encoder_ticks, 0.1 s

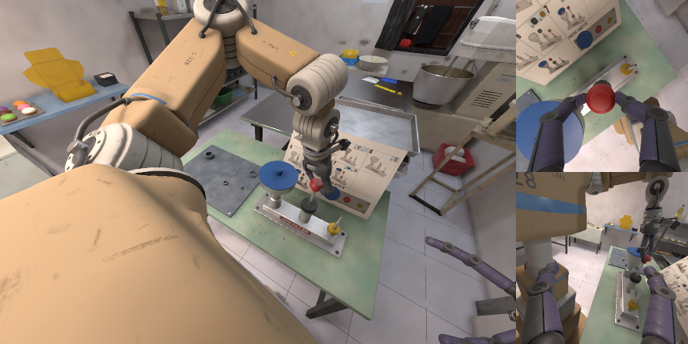R joints 78 32 -89 74 -51 70 111, 349 -72 1096, -50 85 -14, 84 52 17, 126, tips 0 -74 146, 0 74 147. L joints 118 35 -115 122 -66 -3 -109, 404 223 1037, 29 -7 -95, -25 -97 0, 36, tips 0 25 145, 0 -28 146. Torso joints 568. Base. Head 54 47. Camera 67 65 1438, 41 55 -73, 80 -59 0
2931,2416,1040,2886,1469,2849,3308,126,0,-74,146,0,74,147,3385,2452,744,3441,1302,2017,803,36,0,25,145,0,-28,146,568,0,0,2048,2657,2577

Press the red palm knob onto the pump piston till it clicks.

2931,2417,1040,2887,1469,2848,3308,126,0,-74,146,0,74,147,3387,2453,746,3442,1301,2017,803,21,0,-14,124,0,28,110,568,0,0,2048,2657,2577
